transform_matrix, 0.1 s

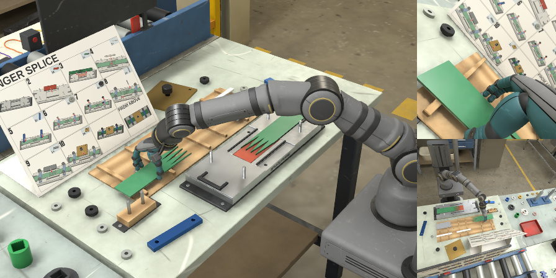R 597 318 21, 0 0 -100, 100 0 0, 57, tips 13 5 104, 20 75 106, 6 75 105. Base. Camera -285 1113 953, 53 -62 -58, -77 -64 -2
matrix: -0.001 1.000 0.000 0.597 1.000 0.001 -0.003 0.318 -0.003 0.000 -1.000 0.021; gripper: 0.057; thumb: 0.013 0.005 0.104; index: 0.020 0.075 0.106; middle: 0.006 0.075 0.105
base: 0.000 0.000 0.000

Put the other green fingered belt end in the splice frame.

matrix: 0.000 1.000 0.003 0.597 1.000 0.000 0.003 0.318 0.003 0.003 -1.000 0.016; gripper: 0.049; thumb: 0.013 0.010 0.104; index: 0.020 0.072 0.106; middle: 0.006 0.070 0.105
